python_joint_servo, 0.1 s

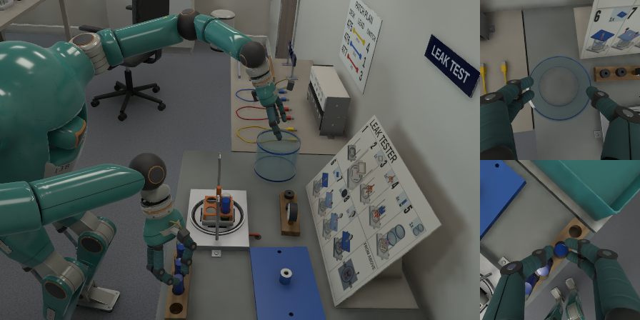R joints 109 78 -79 109 -105 82 -3, 573 -283 90, 30 -17 -94, -48 -87 1, 16, tips 0 -17 145, 12 15 146, -12 16 146. L joints 122 69 -85 83 -96 72 -39, 688 257 165, 41 4 -91, 11 -99 1, 81, tips 0 50 146, 12 -48 146, -12 -49 146. Torso joints 358. Base. Camera 797 -786 775, -17 80 -58, 97 25 6
right.servo_j([1.905, 1.353, -1.373, 1.895, -1.826, 1.423, -0.045])
right.gripper.move(0.016)
right.move_thumb(0.000, -0.017, 0.145)
right.move_index(0.012, 0.015, 0.146)
right.move_middle(-0.012, 0.016, 0.146)
left.servo_j([2.121, 1.198, -1.477, 1.455, -1.669, 1.259, -0.685])
left.gripper.move(0.081)
left.move_thumb(0.000, 0.050, 0.146)
left.move_index(0.012, -0.048, 0.146)
left.move_middle(-0.012, -0.049, 0.146)
torso.move(0.358)
base.move(0.000, 0.000, 0.000)

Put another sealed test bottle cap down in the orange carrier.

right.servo_j([1.915, 1.357, -1.366, 1.895, -1.815, 1.436, -0.051])
right.gripper.move(0.001)
right.move_thumb(0.000, -0.006, 0.141)
right.move_index(0.012, 0.008, 0.144)
right.move_middle(-0.012, 0.008, 0.143)
left.move_index(0.012, -0.049, 0.146)
